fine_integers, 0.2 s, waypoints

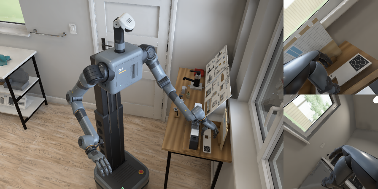R 400 -441 1074, 70 -13 -70, 69 -13 71, 63, tips 17 7 124, 27 86 125, 6 86 125, -16 86 121. L 597 353 913, 2 1 -100, -86 -51 -2, 67, tips 17 -5 124, 27 -89 125, 6 -89 124, -16 -89 121. Base. Camera 1099 -911 2240, -54 58 -61, 72 69 2
40028,-44058,107408,18869,15710,6580,6306,1695,658,12360,2713,8596,12462,560,8633,12474,-1610,8613,12101,59693,35338,91319,-27147,15442,-111,6747,1669,-479,12371,2738,-8864,12490,560,-8887,12438,-1636,-8909,12137,0,0,0

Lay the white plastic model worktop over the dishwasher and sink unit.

40094,-44087,107370,18876,15713,6579,6296,1688,642,12360,2743,8559,12456,560,8648,12477,-1637,8600,12095,60163,34538,88707,-27133,15430,-128,6753,1641,-479,12367,2711,-8884,12489,560,-8903,12440,-1611,-8927,12137,-5,1,0
